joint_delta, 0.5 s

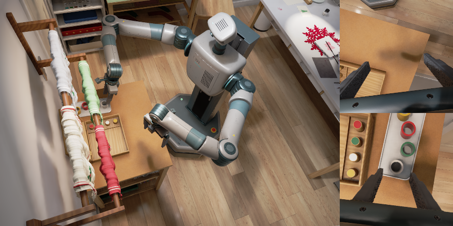R joints 88 54 -87 116 -105 90 -95, 599 -315 96, 24 -11 -97, -40 -92 0, 63. L joints 100 27 -85 101 -79 98 -105, 578 92 212, 0 0 -100, 0 100 0, 128. Torso joints 590. Base. Camera 983 412 1448, -40 -26 -88, -72 68 13

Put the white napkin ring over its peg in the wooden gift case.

R453493483467453455486497
